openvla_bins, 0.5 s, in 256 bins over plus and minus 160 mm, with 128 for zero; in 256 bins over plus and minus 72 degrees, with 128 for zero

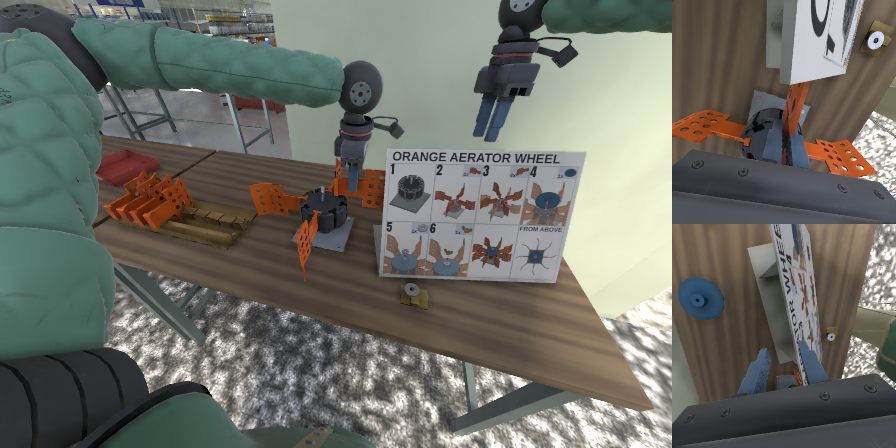R 324 -198 487, 0 84 55, -3 55 -84, 40. L 43 -97 559, 0 75 66, -20 65 -74, 7. Base. Camera 475, 0 -75 -66

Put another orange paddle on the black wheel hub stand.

128 128 128 128 128 128 92 136 141 136 128 133 132 0 128 128 128
